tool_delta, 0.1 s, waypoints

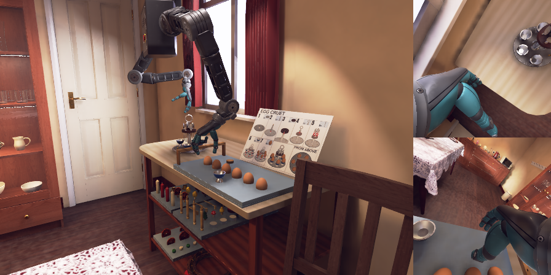R -7 317 1194, -1 100 -1, -98 -1 -19, 59, tips 15 10 125, 24 84 126, 6 84 125, -10 40 66. L -191 193 1957, -70 71 -9, -70 -70 -15, 96, tips 15 12 123, 21 -106 124, 4 -106 125, -13 -107 122. Base. Camera 436, 0 21 98, 100 1 0

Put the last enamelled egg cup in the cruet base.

R577481510500500504499t500501500i500500500m500500500r500500500 L500500500500500500500t500500500i500500500m500500500r500500500 B500500500
